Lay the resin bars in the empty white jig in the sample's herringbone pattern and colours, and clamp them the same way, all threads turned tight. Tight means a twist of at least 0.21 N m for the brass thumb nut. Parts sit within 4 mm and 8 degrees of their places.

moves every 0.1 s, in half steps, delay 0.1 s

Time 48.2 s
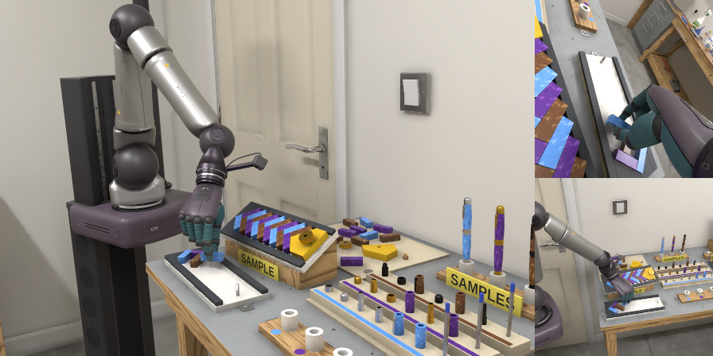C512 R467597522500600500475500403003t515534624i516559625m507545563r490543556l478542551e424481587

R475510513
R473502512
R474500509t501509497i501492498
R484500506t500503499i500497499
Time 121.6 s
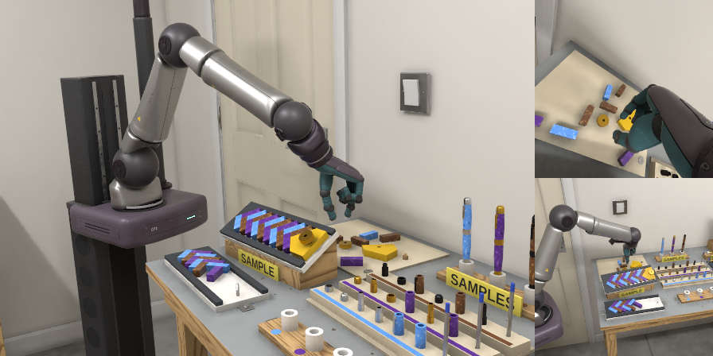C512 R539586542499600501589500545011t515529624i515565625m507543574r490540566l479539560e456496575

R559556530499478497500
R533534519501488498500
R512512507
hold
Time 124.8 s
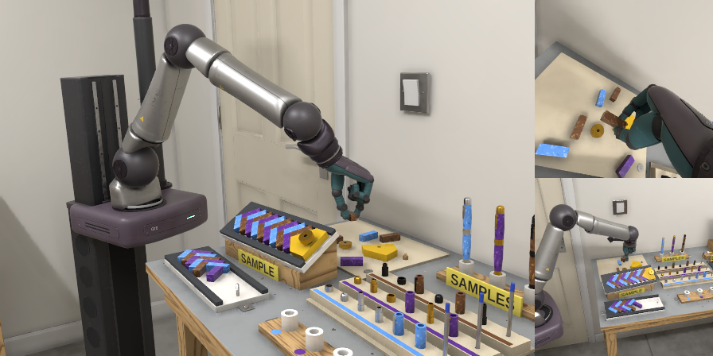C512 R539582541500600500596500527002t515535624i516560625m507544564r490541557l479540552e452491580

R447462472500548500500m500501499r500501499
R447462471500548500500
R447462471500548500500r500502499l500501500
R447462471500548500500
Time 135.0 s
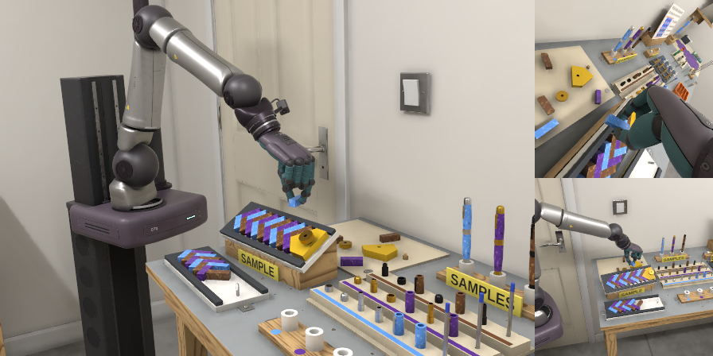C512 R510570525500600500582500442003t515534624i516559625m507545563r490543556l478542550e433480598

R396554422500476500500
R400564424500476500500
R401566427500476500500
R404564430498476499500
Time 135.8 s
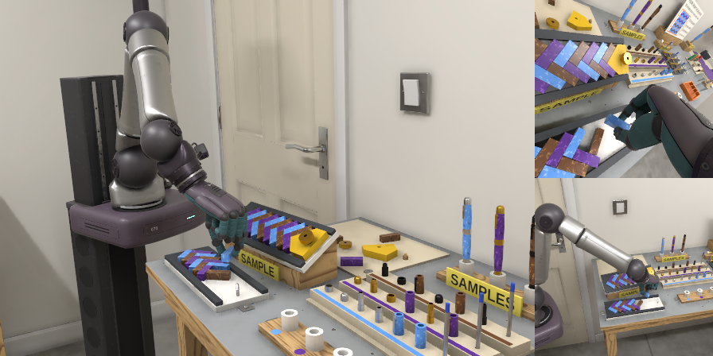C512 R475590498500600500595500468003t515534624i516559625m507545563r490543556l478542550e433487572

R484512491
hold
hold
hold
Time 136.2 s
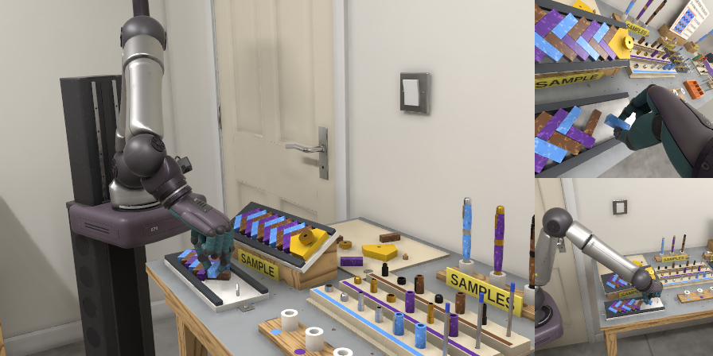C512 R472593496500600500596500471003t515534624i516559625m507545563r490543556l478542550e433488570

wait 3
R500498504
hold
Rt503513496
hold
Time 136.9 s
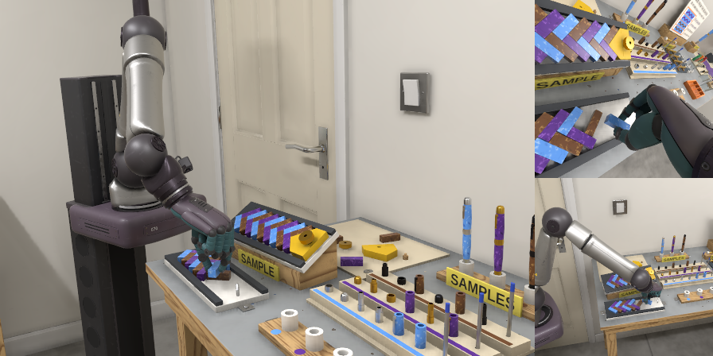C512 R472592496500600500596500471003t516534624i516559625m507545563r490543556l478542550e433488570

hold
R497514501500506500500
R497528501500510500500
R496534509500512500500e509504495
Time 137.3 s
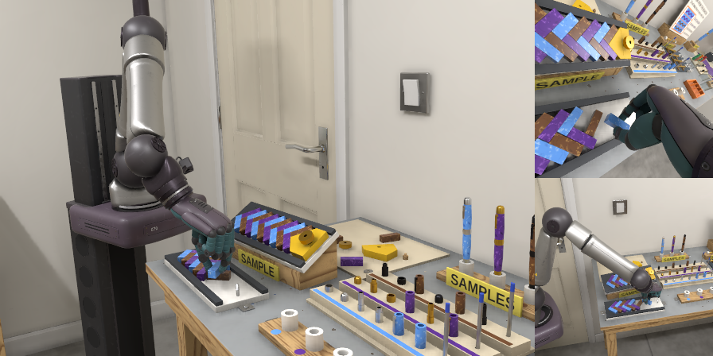C512 R472594496500600500595500469003t516534624i516559625m507545563r490543556l478542550e433488570

R495528517e506502501
R496516524
R499508528
R503502528
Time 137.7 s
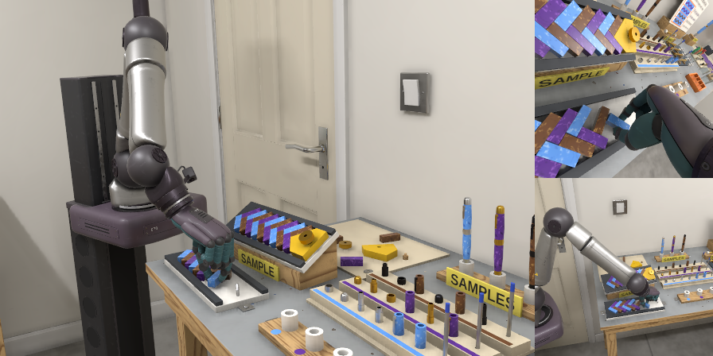C512 R472598499500600500594500465003t516534624i516559625m507545563r490543556l478542550e434488570

R505502524t501510497i501491497
R504500517t500503499i500497499
R500502509t500499500i500501500
Rt500497500i500503500
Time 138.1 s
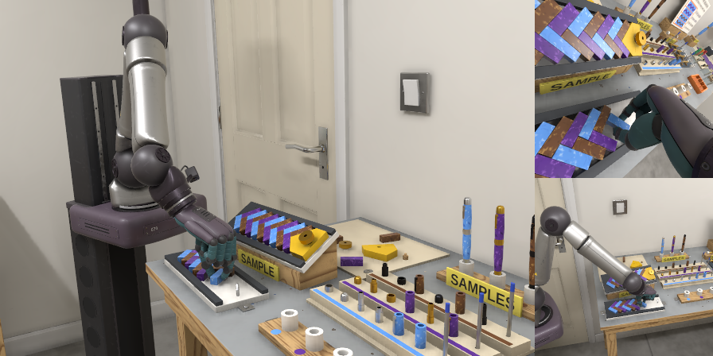C512 R472599502500600500594500465004t516533624i516560626m507545563r490543556l478542550e433487572

Rt500496500i500504500
hold
Rt500499500m500500502r500499502l500499501
Rt499500500i499501500m500498507r500498506l501498505
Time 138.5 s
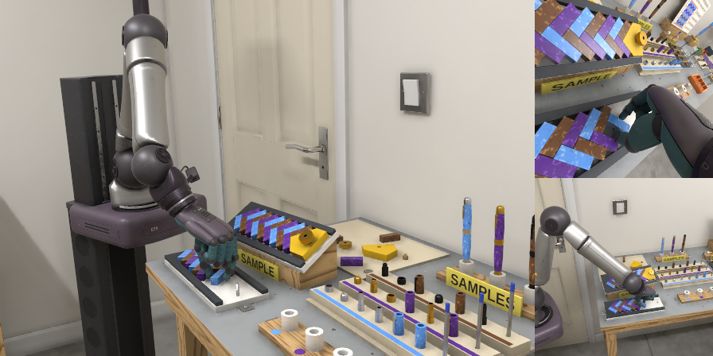C512 R472599503500600500594500465010t516529624i516564626m507545563r490542556l478542551e433487572

Rm500498506r500499505l500498504
R499482502m500500507r500499503l501499506
R499454502500502500500r500500502
R506434511498512499500t500497500i500503500m500501504r500500502l501499504
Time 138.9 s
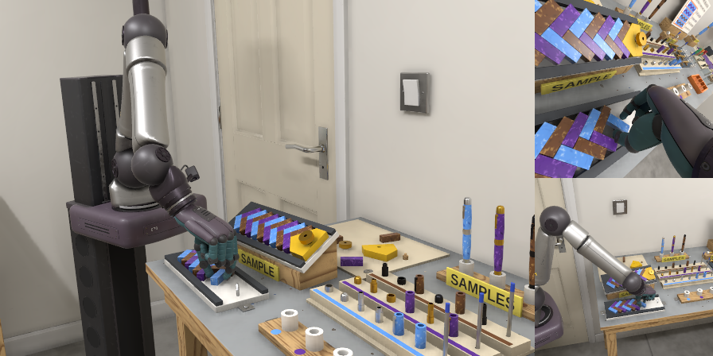C512 R473596502500600500594500465009t515529624i515564626m507543572r490541562l479540557e433487574

R514432528498526499500r500500502l500500502
R523444543500538500500i500502500r500500502l500500501
R529458549500546500500r500500502
R530468552500548500500r500500502
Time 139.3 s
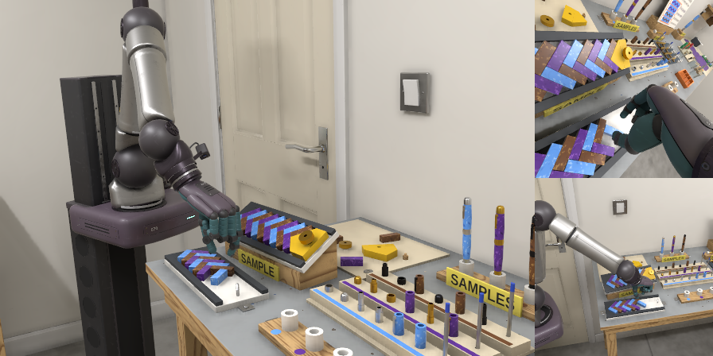C512 R475587507500600500587500451014t515527624i515567626m507544574r490541564l479539559e430483583

R530472552500548500500
R528472551500548500500
R528474547500546500500
R528474545501544498500
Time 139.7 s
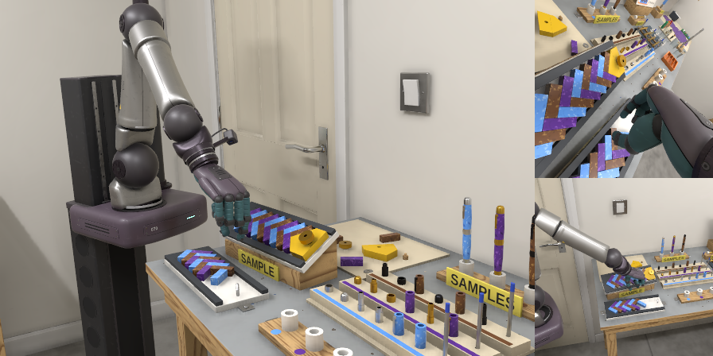C512 R481582517499600500567501426014t515527624i515567626m507544574r490541566l479539559e426479599

R527476542501540498500
R525478543500540500500
R525476543500542500500
R528476547500544500500e503500543
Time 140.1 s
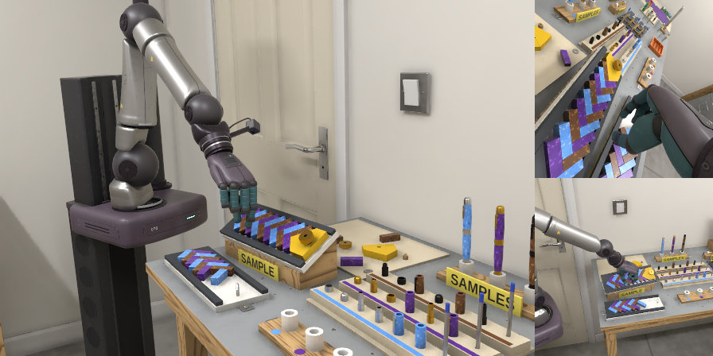C512 R485579523500600501551501414014t515527624i515567626m507544574r490541566l479539559e425479605

R529472548498546499500
R531472548498548499500
R531472550498550499500
R531472550500550500500
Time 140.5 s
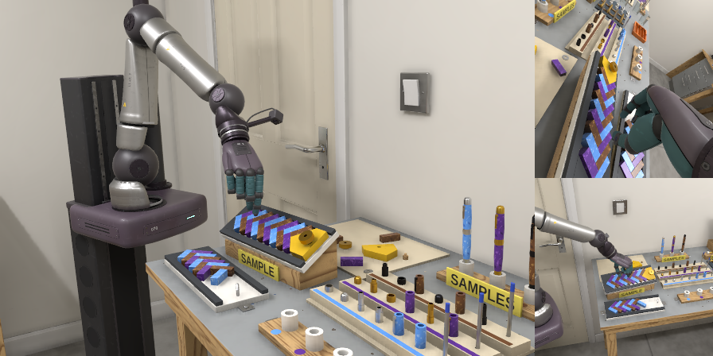C512 R491574532500600500522500402014t515527624i515567626m507544574r490541566l479539559e426479613

R530476552500550500500
R530484552500550500500
R530492552500550500500
R530498552500548500500
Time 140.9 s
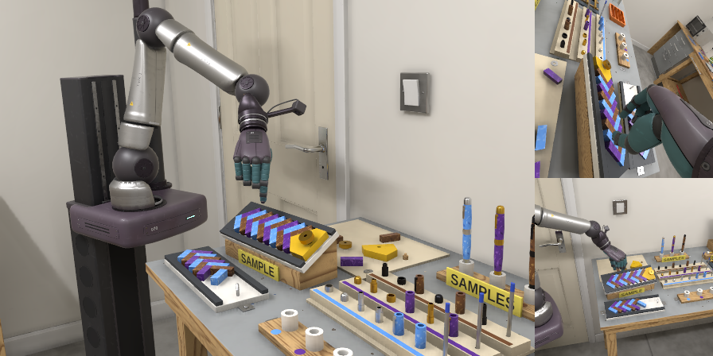C512 R496571541500600500492500400014t515527624i515567626m507544574r490541566l479539559e434481621

R530502552502548501500
R528504551502548501500
R528506551502548501500
R529506549500548500500
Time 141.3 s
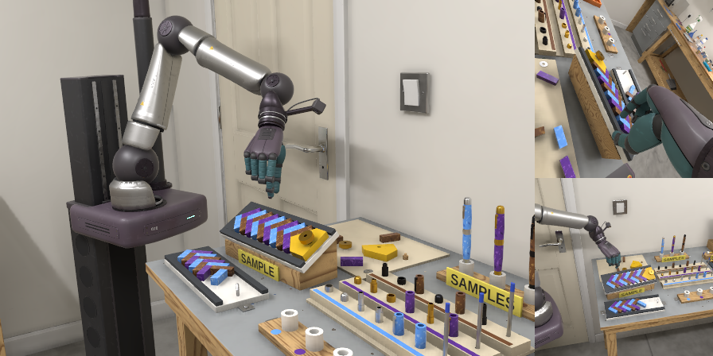C512 R502571550500600500464500407014t515527624i515567626m507544574r490541566l479539559e445487629

R529516549500548500500
R530536552500548500500
R528562551501548498500
R528588547501546498500
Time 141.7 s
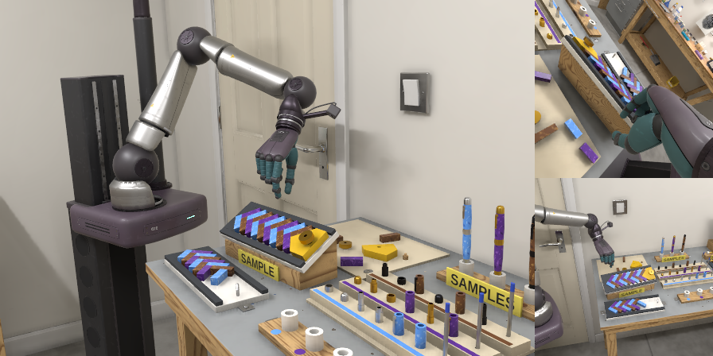C512 R506575558500600499442499419014t515527624i515567626m507544574r490541566l479539559e453492634

R523600543503542499500
R521600537502536501500
R512576527502528501500
R506544516
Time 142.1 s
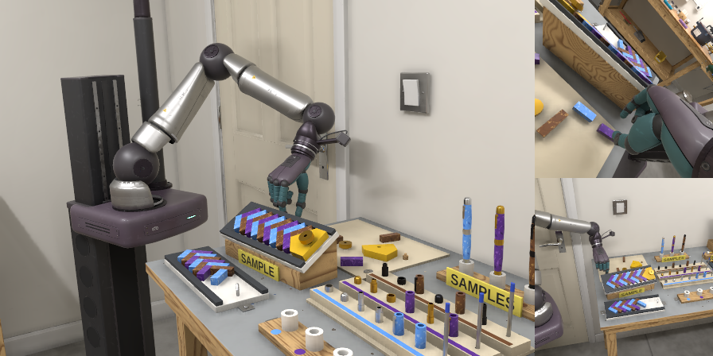C512 R511593566500600500423499437014t515527624i515567626m507544574r490541566l479539559e469506638

hold
hold
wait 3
R496498498
R497498497
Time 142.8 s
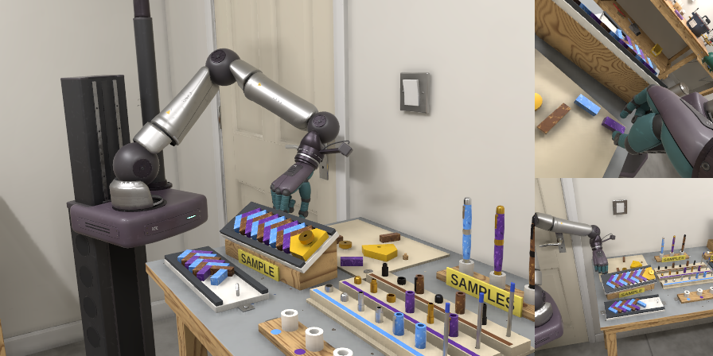C512 R512595567500600500421500439014t515527624i515567626m507544574r490541566l479539559e470507638

hold
hold
hold
hold
R496516500
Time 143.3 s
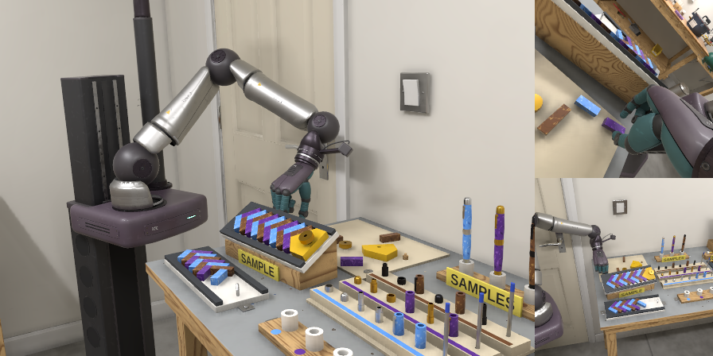C512 R512595566500600500421500439014t515527624i515567626m507544574r490541566l479539559e470507638

R496532500t500505500i500494500
R496534500
R496522500i500494500
Rt500504500i501494500
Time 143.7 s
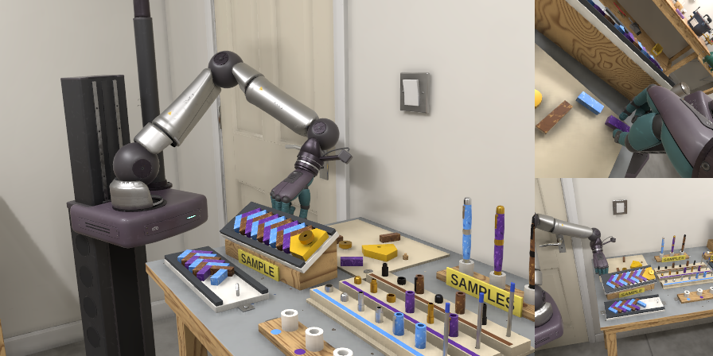C512 R511600566500600500421500439006t515531624i515561626m507544574r490541566l479539559e472509638

Rt500504500i501494500
R498500499t499500500i501497500
Rt500504499i501494498
Rt501510497i502490496m500500497r500500497l500500498
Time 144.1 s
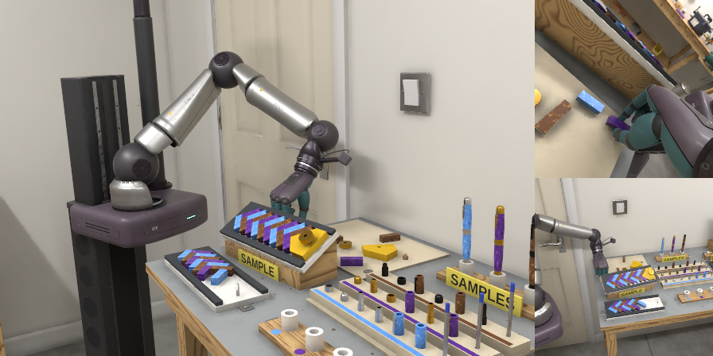C512 R511600566500600500421500439005t515531625i516558626m507544574r490541566l479539559e472509638

Rt502514496i502488495l501500497
Rm500500497r500500497
R497494501t501514496i501487496m500500497r500500497l501501497
R498472499m500500497
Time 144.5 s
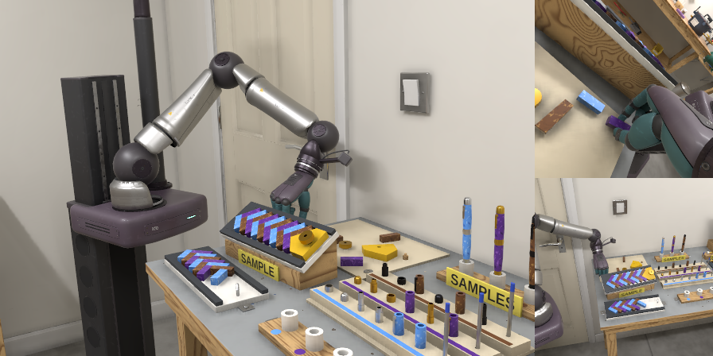C512 R511600566500600500421500439003t515533624i516558626m507544570r490541562l479540556e472509638

R496444498m500500497r500500497l500500498
R491418490498498499500t502513496m500500497r500500497l500500498
R487404479500496500500
R480398461500492500500m500500497r500501498l500501498
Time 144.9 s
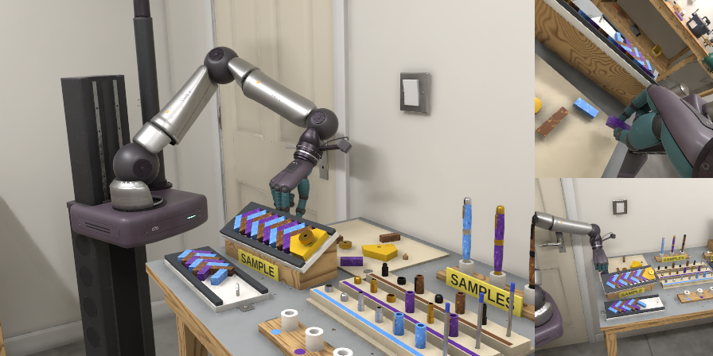C512 R510589565500600500422500438003t515533624i516558626m507544566r490541558l479540553e467504637

R475398448500486500500
R466406428500482500500
R457420414500478500500m500501498r499501499l500501499
R451444398500474500500
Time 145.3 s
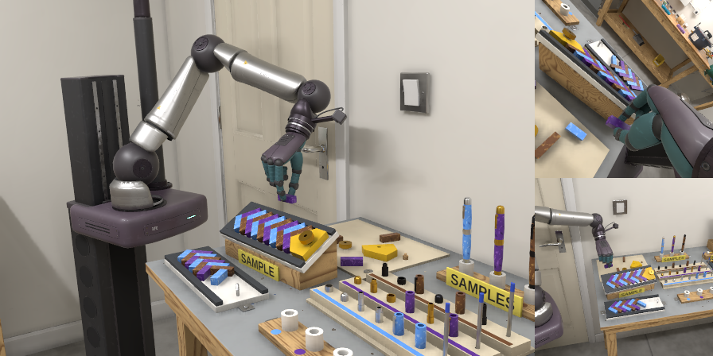C512 R506573554500600500428500431003t515533624i516558626m507544564r490542557l478541552e460496631

R448468388500470500500
R445496385498470499500
R445516387498470499500
R446536389498472499500
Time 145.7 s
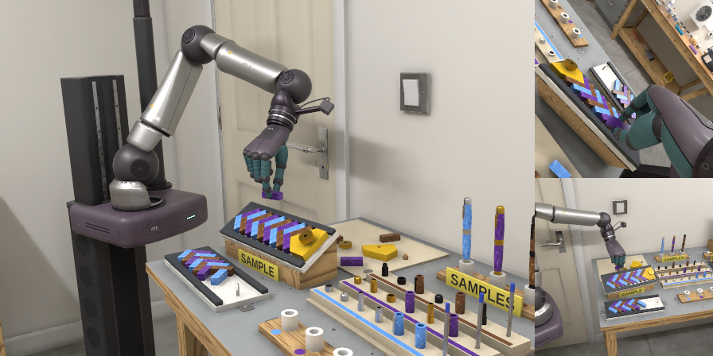C512 R497570535500600500441500419003t515533624i516558626m507545563r490542557l478542551e457491623

R447546390498472499500
R448554393498472499500
R450558393498472499500
R452562401498474499500
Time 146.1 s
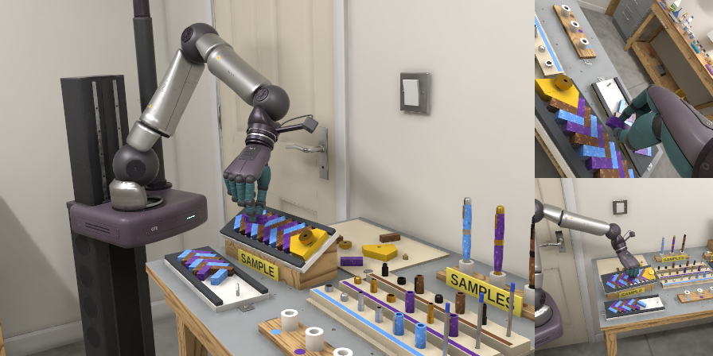C512 R489579516500600500455500411003t515533624i516558626m507545563r490542557l478542551e459491613

R454564406500476500500
R459566414500478500500
R463564425498480499500
R474546449499486497500
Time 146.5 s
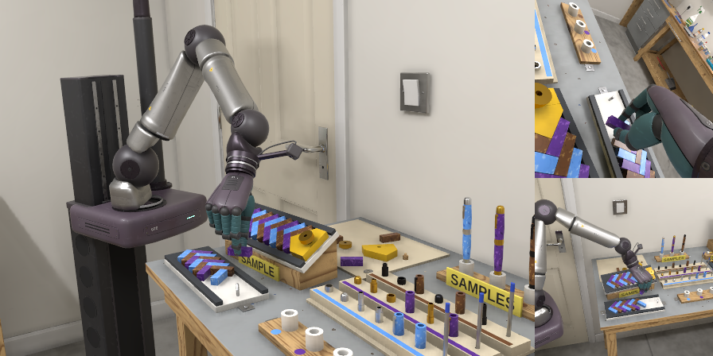C512 R482589501499600500468500405003t515533624i516558626m507545563r490542557l478542551e463494600

hold
hold
hold
hold
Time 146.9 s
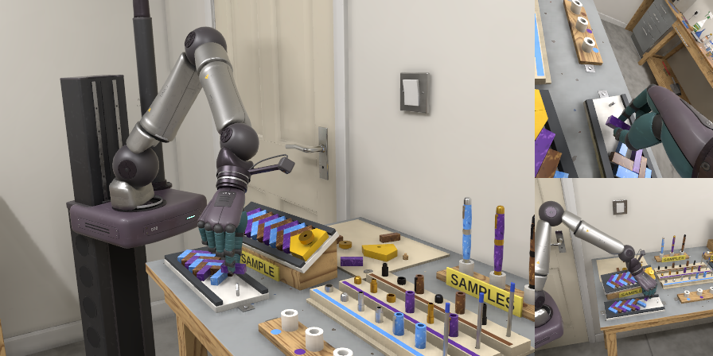C512 R480593497500600500471500404003t515533624i516558626m507545563r490542557l478542551e464494597

hold
R498514499500496500500
R497526501500494500500
R492532508500492500500
R487528514
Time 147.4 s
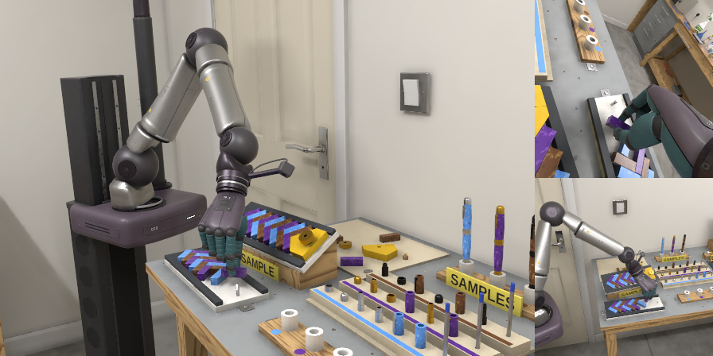C512 R480596498500600500474500404003t515533624i516558626m507545563r490542557l478542551e464495596

R480518515
R477510514
R474504510
R476502509t502510497i502490497r500501499
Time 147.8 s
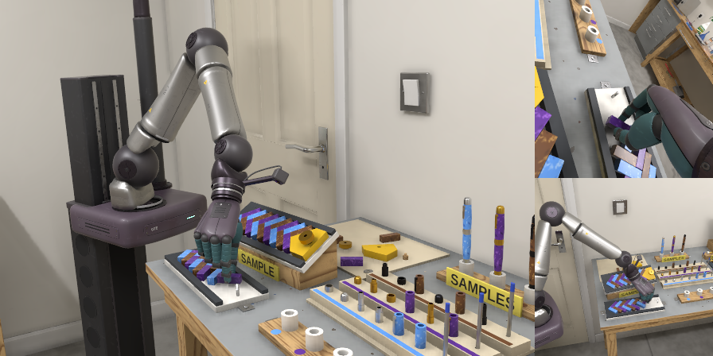C512 R477599500500600500475500403003t515533624i516558626m507545563r490542557l478542551e464495597

R482500505t501503499i501497499r500501500
R490500502t500499500i500501500r500499500
Rt499497500i499503500r500499500
Rt500495500i499505500
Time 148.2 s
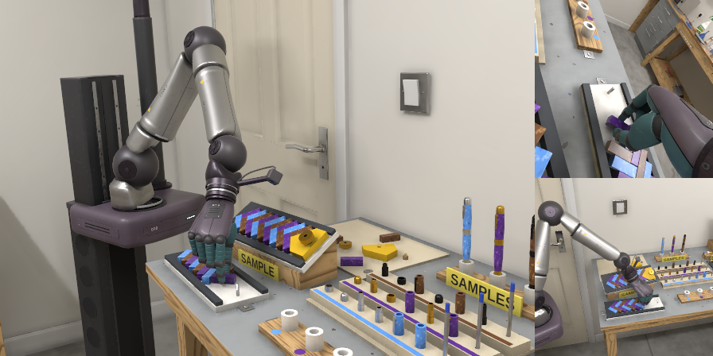C512 R475599501500600500475500403006t515531624i516559626m507545563r490542556l478542551e463494597

R497500501t500495500i499507499m500499505r500499504l501498502
Rt500499500i500504499m500499504l501497503
Rm499499507r500499507l500498505
Rt500502500m499500504
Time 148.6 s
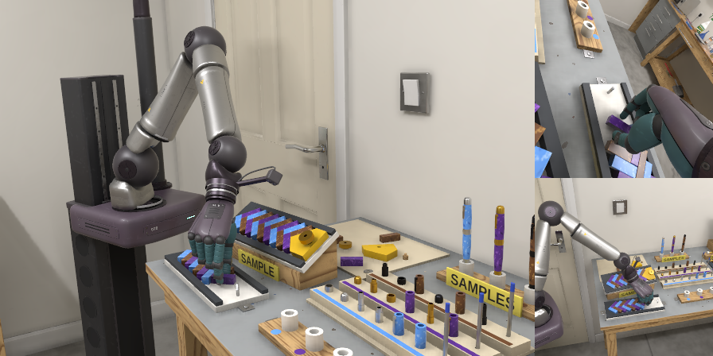C512 R475599501500600500475500403012t515528624i515565625m507544568r490540561l479539555e463494597

R497484501m500501504r500500504l500500502
R499456502m500500502l501500502
R513430510499496497500t500498500i500502500m500500502r500500502
R537422525500492496500m500500502l500500502
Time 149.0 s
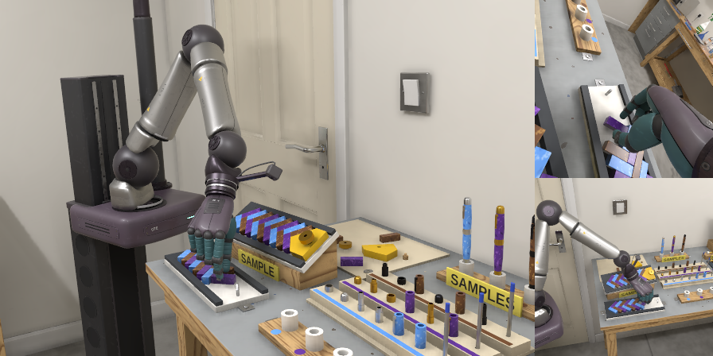C512 R475593501500600500475500403011t515528624i516566625m506544572r490540565l479539558e460491599

R565426541499486493500m500500502
R586432553499484493500i499500500l500500501
R598436560498482490500m500500501
R602436562498482490500
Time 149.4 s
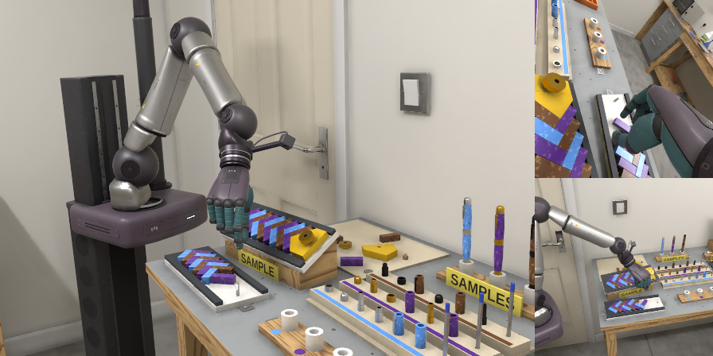C512 R489581509505600499484500401014t515527624i515567625m506544573r490540566l478539559e453487607

R605442565498480488500
R607450566500480489500
R609464569500478489500
R612480568501478487500
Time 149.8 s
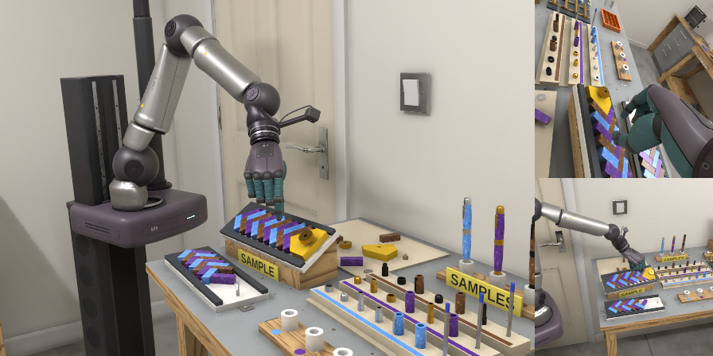C512 R508572520511599499495500400014t515527624i515567625m507544574r490540566l478539559e450486612

R611502570501478487500
R610524567501480487500
R608540567500480489500
R607550566501480487500
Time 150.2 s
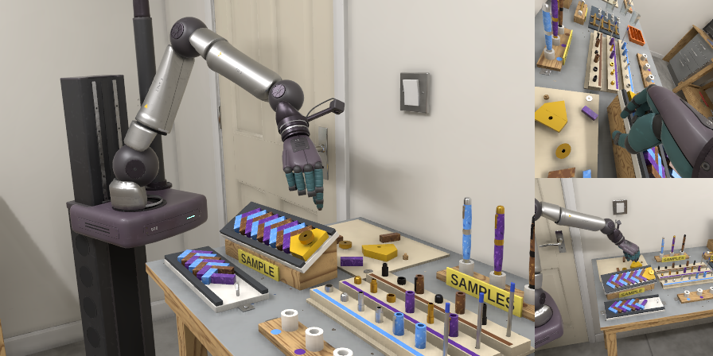C512 R528575532517598501508500400014t515527624i515567625m507544574r490540566l478539559e455488614

R605554565501480487500
R603554564503480488500
R602554562502480490500
R598552560502480490500
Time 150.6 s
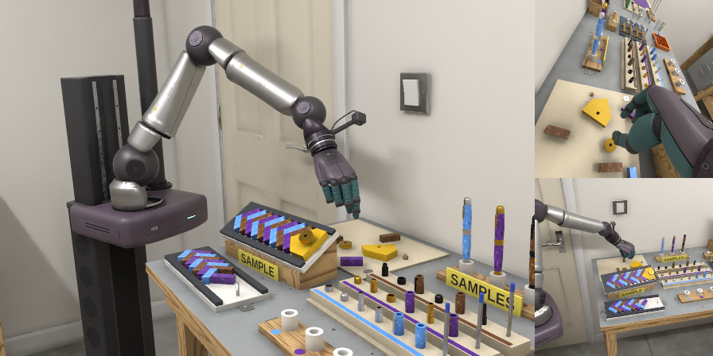C512 R546584543523597505520500402014t515527624i515567625m507544574r490540566l478539559e464494616

R592552555502482490500
R583554551502484490500
R562546538503488493500
R535530524
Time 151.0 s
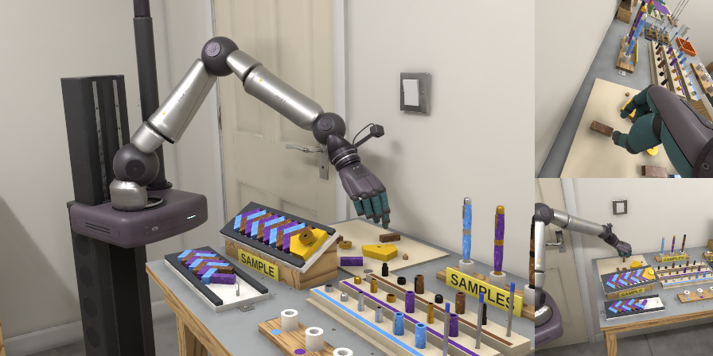C512 R562594552527596508529500404014t515527624i515567625m507544574r490540566l478539559e472501616

hold
R501500503
hold
hold
R496516498
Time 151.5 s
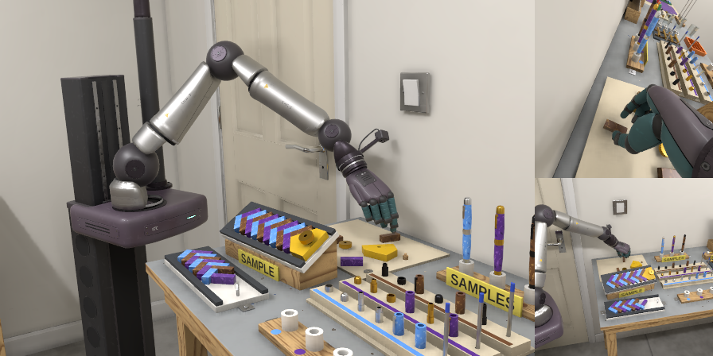C512 R564595554528596509530500405014t515527624i515567625m507544574r490540566l478539559e473502616

R496532498t500505500i501495500
R496534498
R498522499t500505500i500495500
Rt500505500i500496500
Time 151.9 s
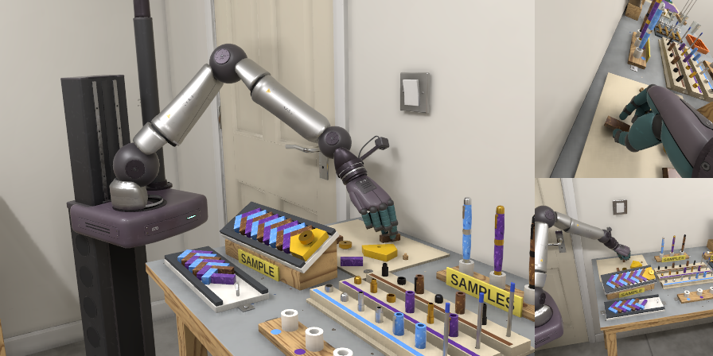C512 R564600554528596509530500405007t515531624i516562625m506544574r490540566l478539559e475505616

Rt500504500i500496500
Rt500502500i501495500
Rt500504499i501496499
Rt500509497i501492497m500500498r500500497l501501498
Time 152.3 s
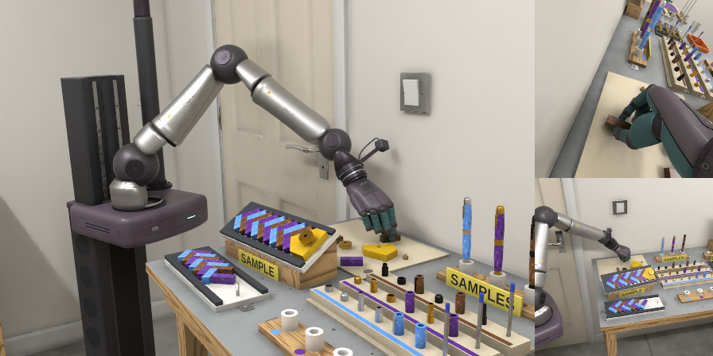C512 R563601554528596509530500405004t515533625i516560626m506544574r490540566l478539559e476505616

Rt501513495i502488495m500500497
R497482501m500500497r500500497l501500497
R496456500t501513496i502487496m500500497r500500497l500500498
R486430492m500500497r500500497l500500498
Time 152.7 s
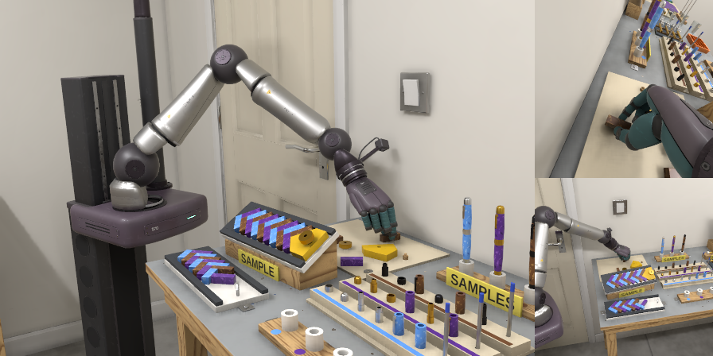C512 R563598554528596509530500405002t515534624i516559625m507544570r490540562l479539556e475504616

R466420477498496499500m500500497r500500497l500500498
R441424459500492500500
R418436443500488500500t502513496m500500497r500501497l500501498
R405444433501484498500
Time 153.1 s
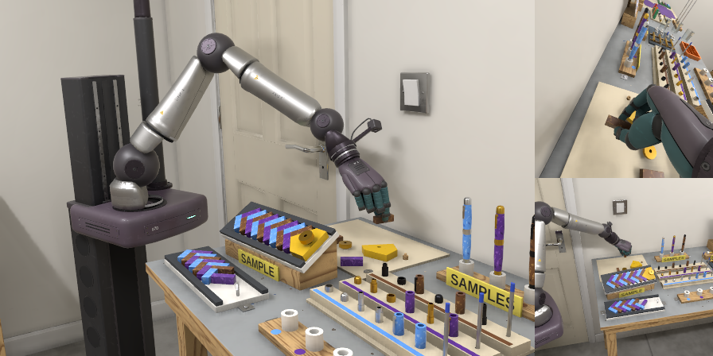C512 R556586548527596510534500406002t515534624i516559625m507544567r490540559l479540554e465495611

R398448428500484500500
R397448427500484500500m500500497r500501498l500501498
R394450428500484500500
R392452427500484500500
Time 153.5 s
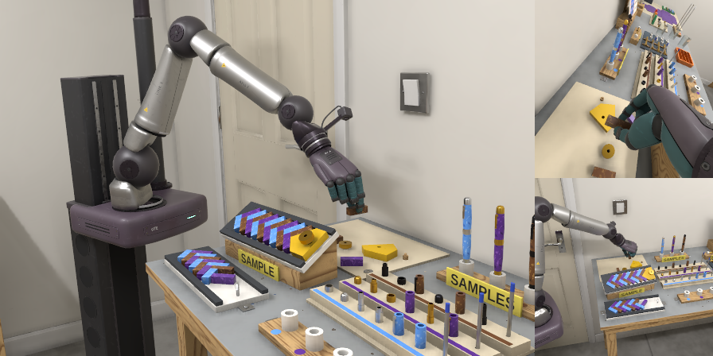C512 R538577536526596513543500410002t515534624i516559625m507544564r490542557l478541551e449485600

R392454427500484500500m500501499r499501499
R393464425500480500500
R395476426500474500500
R396490424500466500500e442496449
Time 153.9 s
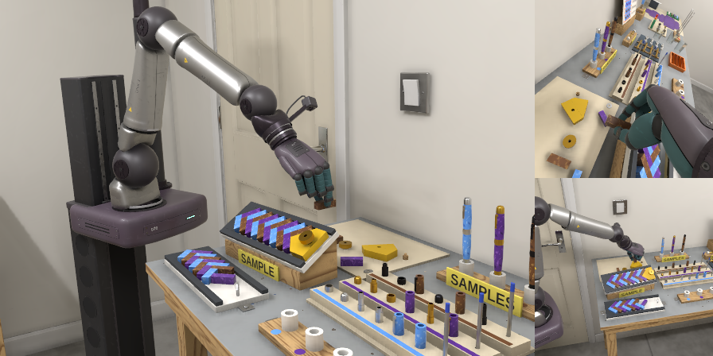C512 R520571523525596516553500415003t515534624i516559625m507545563r490542556l478541551e434482591

R397504425500460500500
R397520425500454500500
R398536428500452500500
R398546428499452497500
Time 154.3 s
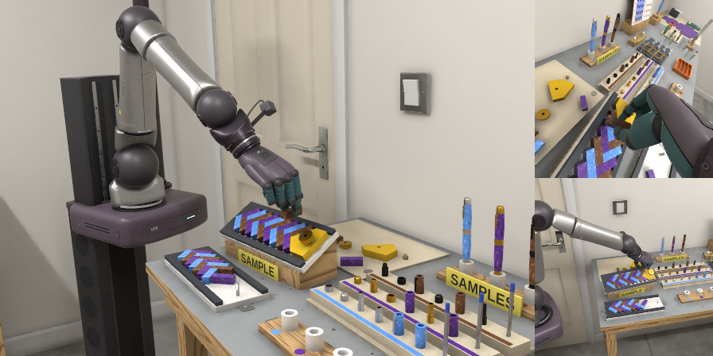C512 R503574511520596522572501431003t515534624i516559625m507545563r490542556l478541551e427483580

R399554430499454497500
R401558431499454497500
R406558435500456500500
R413558438500458500500
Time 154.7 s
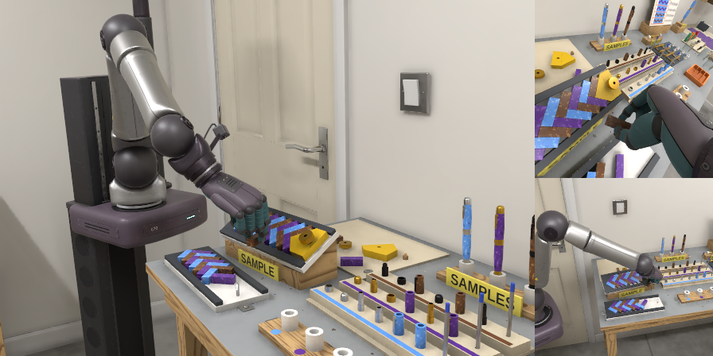C512 R487584499514595526588500453003t515534624i516559625m507545563r490542556l478541551e422489564

R420558443500462500500
R434550456500470500500
R459530474
R482512490
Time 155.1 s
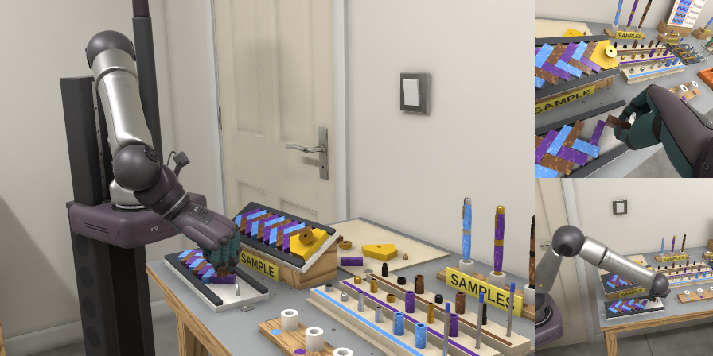C512 R475592491509595529595500470003t515534624i516559625m507545563r490542556l478541551e418497552

hold
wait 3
R500498504
hold
R500498504498498499500
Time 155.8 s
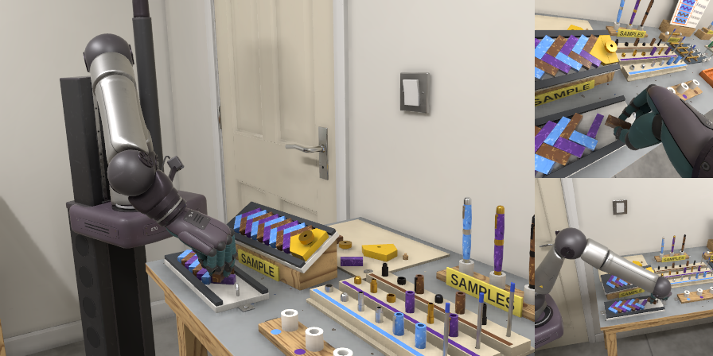C512 R474593490509595529596500470003t515534624i516559625m507545563r490542556l478541551e418498551

R501498503
hold
hold
R499514502500506500500
